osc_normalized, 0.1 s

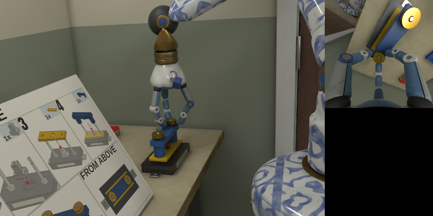R 460 -172 97, -1 0 -100, 100 5 -1, 36, tips 0 -26 146, 22 13 146, -23 13 146. Base. Camera 153 714 408, 33 -90 -29, -94 -33 -7

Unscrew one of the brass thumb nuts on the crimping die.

[0.002, -0.001, -0.003, -0.003, 0.001, -0.329, 0.49, 0.000, 0.000, 0.000, 0.000, 0.000, 0.000, 0.001, 0.006, 0.000, 0.000, 0.000, 0.000]
